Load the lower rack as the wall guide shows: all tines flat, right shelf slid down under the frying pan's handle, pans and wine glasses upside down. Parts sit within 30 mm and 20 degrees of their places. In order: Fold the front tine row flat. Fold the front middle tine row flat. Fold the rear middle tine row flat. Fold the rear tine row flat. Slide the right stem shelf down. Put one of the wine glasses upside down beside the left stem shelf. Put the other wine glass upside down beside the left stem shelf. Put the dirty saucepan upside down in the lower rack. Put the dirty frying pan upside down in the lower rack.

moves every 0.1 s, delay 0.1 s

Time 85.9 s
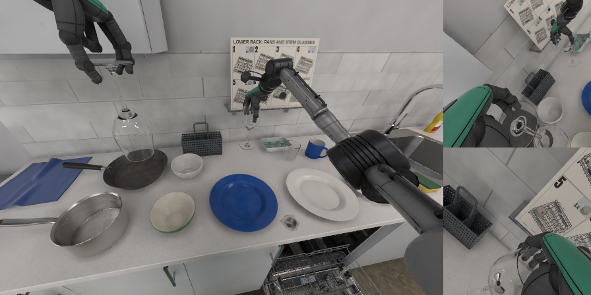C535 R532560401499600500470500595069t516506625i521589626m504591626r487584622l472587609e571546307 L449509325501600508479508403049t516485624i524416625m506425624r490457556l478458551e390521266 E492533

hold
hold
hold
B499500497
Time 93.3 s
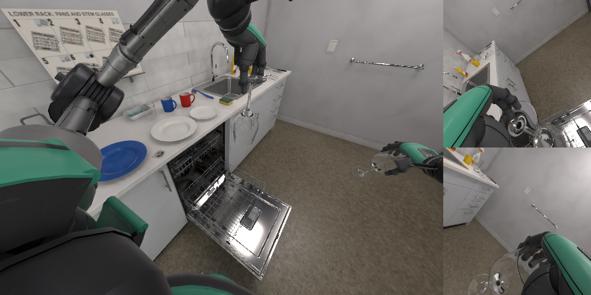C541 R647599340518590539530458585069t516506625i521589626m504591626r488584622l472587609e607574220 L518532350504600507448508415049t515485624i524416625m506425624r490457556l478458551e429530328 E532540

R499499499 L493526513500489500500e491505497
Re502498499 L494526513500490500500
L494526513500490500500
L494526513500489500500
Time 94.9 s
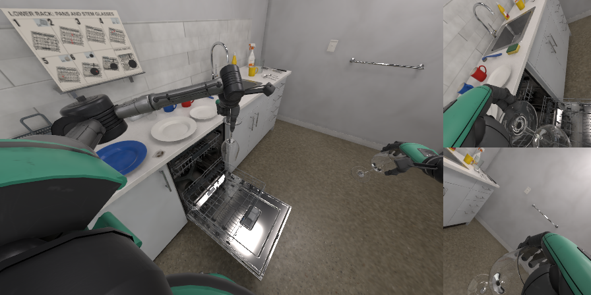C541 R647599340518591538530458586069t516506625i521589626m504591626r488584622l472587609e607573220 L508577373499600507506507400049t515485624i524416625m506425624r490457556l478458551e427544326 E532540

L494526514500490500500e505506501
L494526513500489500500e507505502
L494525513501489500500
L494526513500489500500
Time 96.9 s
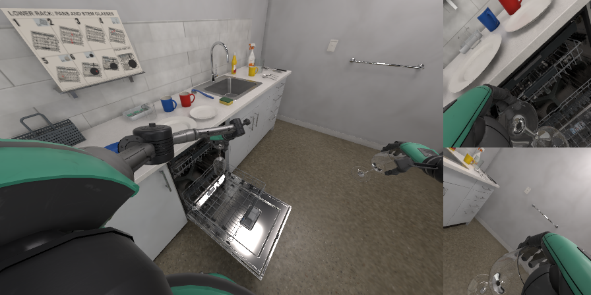C541 R647599340518591538530458586069t516506625i521589626m504591626r488584622l472587609e607573220 L496632402494600505573507432048t516485623i523416625m506426623r490457556l478458551e456563326 E532540

L497514508501494500500
L499504503
hold
hold
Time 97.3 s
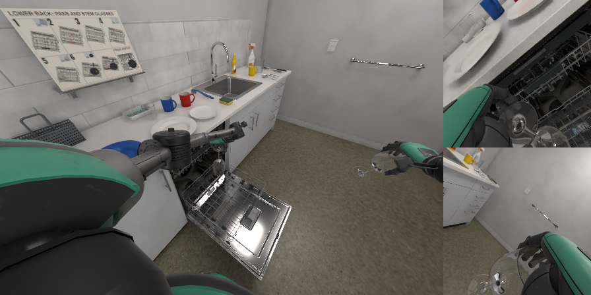C541 R647599340518591538530458586069t516506625i521589626m504591626r488584622l472587609e607573220 L494639405494600504579508439048t516485623i523416625m506426623r490457556l478458551e467565324 E532540

L499499500
hold
hold
R500499499
R500499499
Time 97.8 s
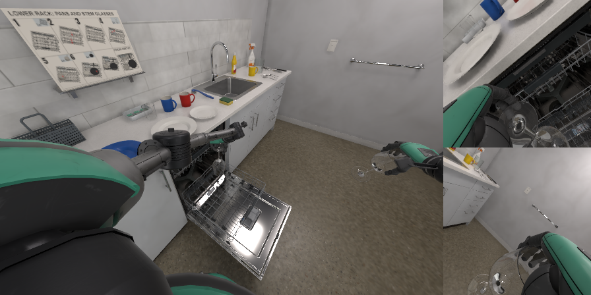C541 R647599340518591538530458586069t516506625i521589626m504591626r488584622l472587609e607573220 L494639405494600505579508439048t516485623i523416625m506426623r490457556l478458551e467565324 E532540

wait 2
R500500499 L500500500
R500503499 L500503500
R500507499t500529496m500489498r501497500e499510500 L500507499e499510500
R500512500e499517501 L499511499e495518501
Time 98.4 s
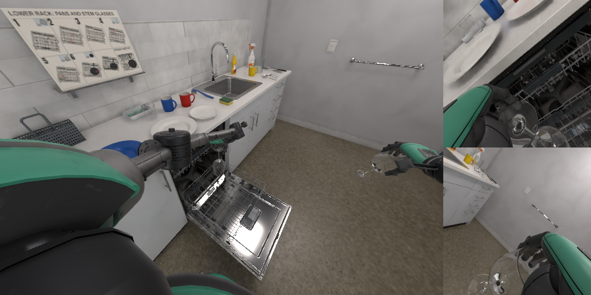C541 R647600339518591538530458586069t516506625i521589626m504591626r488584622l472587609e607573219 L494640406494600505579508439048t516485623i523416625m506426623r490457556l478458551e467566324 E532540

R499517500e500522501 L499516499e494524502
R499518500e501523500 L500518501t500483498e495525502
R500521500e501526500 L500522500e497528501
R500525500t500528497i500485500m500490499e500528501 L500526499e498530501
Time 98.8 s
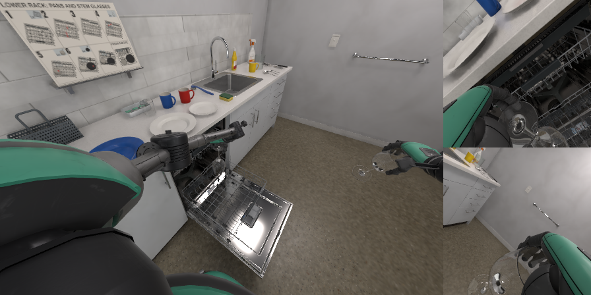C542 R646600338518591538530458586069t516506624i521589626m504590625r488584622l472587609e606574218 L493640404494600504579508439048t516485623i523416625m506426623r490457556l478458551e465567323 E532540

R500525500e500527501 L500525499500500500500e498529501
R500523499e501526500 L500522500e497527502
R500520499e502524500 L500520500e495526503
R499520500t500529496e503524500 L500520499e495526503
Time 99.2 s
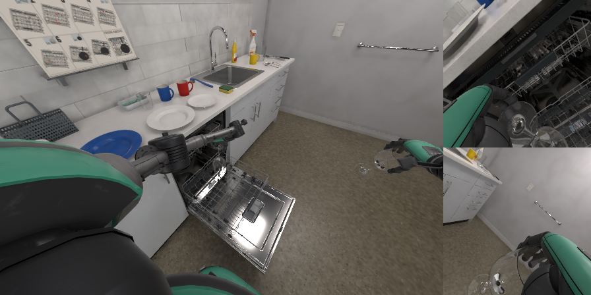C543 R645601336518591538530458586069t516506625i522589626m503590625r488584622l472587609e605576216 L492641402494600504579508439048t515485623i523416625m506426623r490457556l478458551e462570321 E532540

R499519500e503524500 L499519499e494526503
R500519499t501530496i499484499e502524500 L499520500e495526503
R500519499e502524500 L500520500e496525503
R500520499e503524501 L500520500e496525503
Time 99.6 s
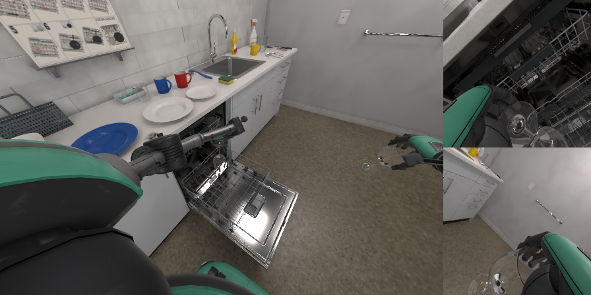C545 R643600334518591538530458586069t516506624i522589626m503590625r488584622l472587609e604577214 L490640399493600504579508440048t515485623i523416625m506426623r490457556l478458551e458571319 E532540

R500520500e503524501 L500519500e495526504
R500520500e504525501 L500519499e495527504
R500520500499500500500e504525501 L500520499499500500500e495527504
R500519499e504525500 L499520500e495528504
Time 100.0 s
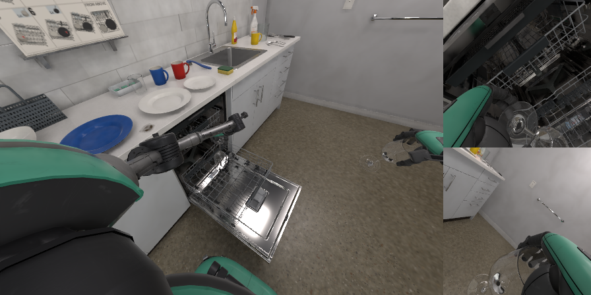C546 R641600331518591538530458586069t516506624i522589626m503590625r488584622l472587609e603577211 L488640396493600504579508440048t515485623i523416625m506426623r490457556l478458551e454572317 E532540

R500520499e504526500 L499520500t502483498m500505499e495528504
R500522500t501529497i499485500e503527500 L500522499e495529503
R500522500e503527500 L500522499e496529503
R499521500e503527500 L500521500e496529503
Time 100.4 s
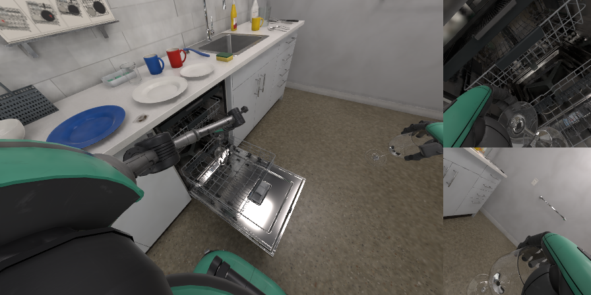C548 R638598327518591537530459586069t516506624i522589626m503590625r488584622l472587609e602577207 L485638392493600503580507440048t515485623i523416625m506426623r490457556l478458551e450573315 E532540

R499520499e504527499 L500520500e496528504
R500520499e504527500 L500520499500500501500e495529504
R500520499t501530496i499484499e505527500 L499520499e495530504
R500522500e505528500 L499521500e495531503
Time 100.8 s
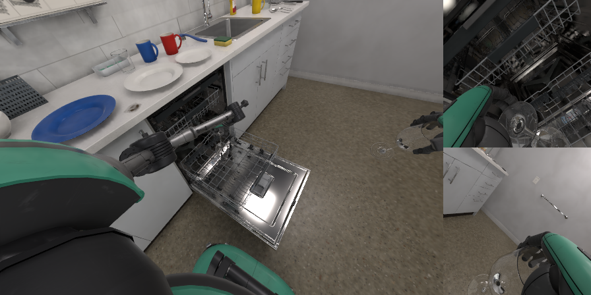C551 R635596324517591538529459586069t516506625i522589626m503590625r488584622l472587609e601577203 L482636387493600503580508440048t515485623i523416625m506426623r490457556l478458551e445574311 E532540

R500522500e504528501 L500523500e496531503
R500521500e504528501 L500521500e496531503
R500520500e505528501 L500520500e495531503
R500520499e505528501 L500520500e495532503
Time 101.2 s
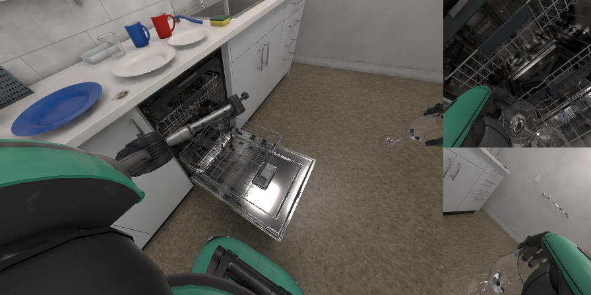C553 R632593320517591538529459587069t516506625i521589625m503590625r488584622l472587609e600577199 L478633382493600503580508441048t515485623i523416625m506426623r490457556l478458551e440575307 E532540

R500522499e505529500 L500522500e496533503
R500520500e505529501 L500521500e496532503
R499520500e505529502 L500520500e496532503
R499520500e505529501 L500520500e497533502
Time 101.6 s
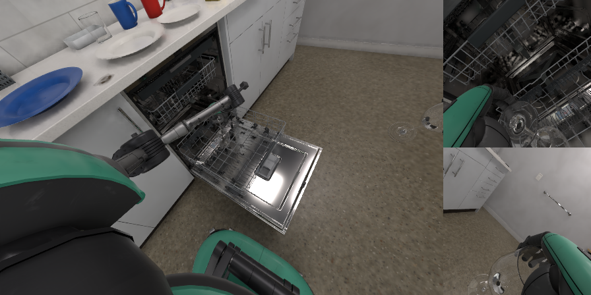C556 R628589316517591538528459587069t516506625i521589625m503590625r488584622l472587609e600575195 L474629377493600503581508441048t515485623i523416625m506426623r490457556l478458551e434575303 E532540

R500520499e505529501 L500520500e497534502
R500518499e506529502 L499520500e497534502
R499518499e506529502 L500518500t503484498e497535502
R500516500e506529503 L500516500501500500500e498535502
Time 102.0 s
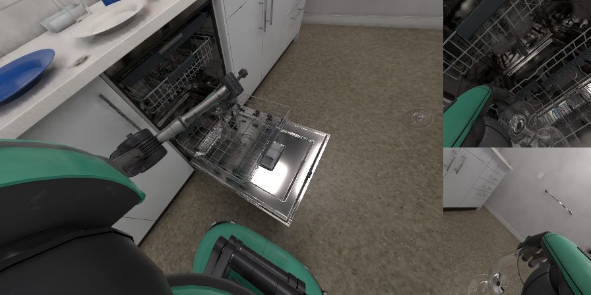C558 R624584312516591538527459587069t516506625i521589625m503590625r488584622l472587609e599574191 L469623371493600503581508442048t515485623i523416625m506426623r490457556l478458551e429575297 E532540

R500512500501500500500e507527503 L500512500e498533502
R500507500e505520502 L500508500e500526500
R499503499e502512501 L500504500500500499500e503517498
R500498499 L500499500e504508497
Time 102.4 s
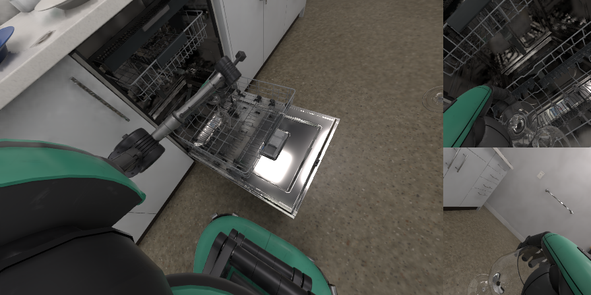C561 R620576308516591539526458587069t516506625i521589625m503590625r488584622l472587609e600571188 L464616365493600504582508444048t516485623i523416625m506426623r490457556l478458551e425575291 E532540

hold
R500501499500500500500 L500501499
L500502500t500483498
hold
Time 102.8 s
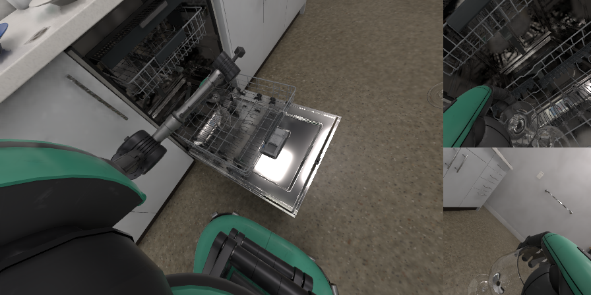C561 R620574308516591539526458587069t516506625i521589625m503590625r488584622l472587609e600571189 L464614365494600504582507444048t516485623i523416625m506426623r490457556l478458551e425576290 E532540

L498500501
L489503509501500500500
L479507519
R499500500 L473509524
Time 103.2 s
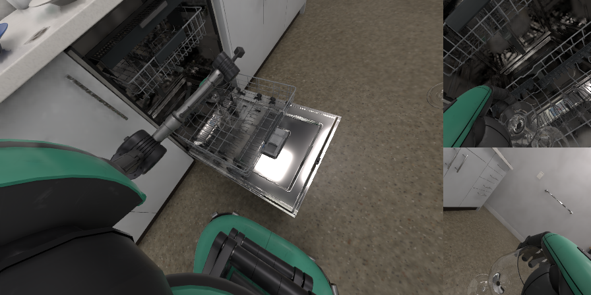C561 R620574308516591539526458587069t516506625i521589625m503590625r488584622l472587609e600571189 L463615367494600504582508444048t515485623i523416625m506426623r490457556l478458551e425575291 E532540

L472508525
L471507525
L472507525
L481505516
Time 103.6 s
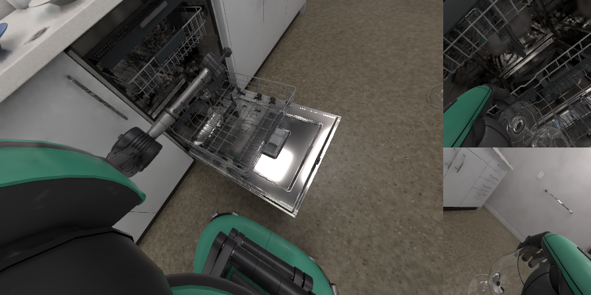C561 R620574308516591539526458587069t516506625i521589625m503590625r488584622l472587609e600571189 L451618377494600504582508444048t515485623i523416625m506426623r490457556l478458551e423573292 E532540

L492501507
hold
Rt501529496m501490499r500498499
hold
